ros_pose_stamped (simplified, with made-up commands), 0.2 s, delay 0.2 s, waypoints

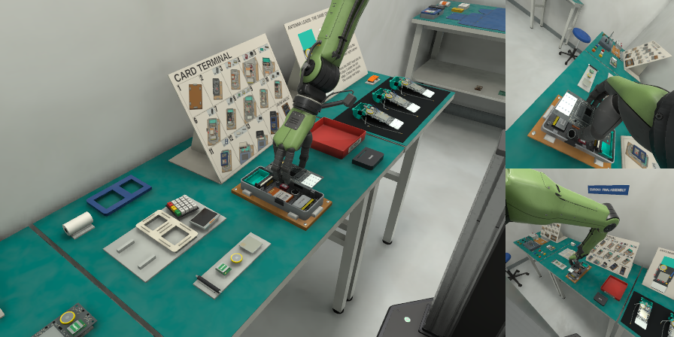R 221 -509 919, -2 0 -100, 99 -12 -2, 55, tips 15 12 125, 23 82 125, 6 82 125, -10 43 56. Base. Camera 898 -182 1443, -69 -45 -57, -54 84 0
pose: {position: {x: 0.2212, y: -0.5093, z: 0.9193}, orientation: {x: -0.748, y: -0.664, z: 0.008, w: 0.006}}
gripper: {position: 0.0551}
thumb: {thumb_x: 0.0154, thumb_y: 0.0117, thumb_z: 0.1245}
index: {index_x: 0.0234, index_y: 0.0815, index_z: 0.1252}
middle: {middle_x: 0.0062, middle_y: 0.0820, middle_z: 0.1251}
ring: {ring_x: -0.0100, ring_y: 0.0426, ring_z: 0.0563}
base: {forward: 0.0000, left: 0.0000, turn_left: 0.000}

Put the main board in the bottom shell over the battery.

pose: {position: {x: 0.2212, y: -0.5093, z: 0.9093}, orientation: {x: -0.748, y: -0.664, z: 0.008, w: 0.006}}
gripper: {position: 0.0407}
thumb: {thumb_x: 0.0161, thumb_y: 0.0260, thumb_z: 0.1226}
index: {index_x: 0.0229, index_y: 0.0728, index_z: 0.1245}
middle: {middle_x: 0.0061, middle_y: 0.0755, middle_z: 0.1233}
ring: {ring_x: -0.0100, ring_y: 0.0427, ring_z: 0.0563}
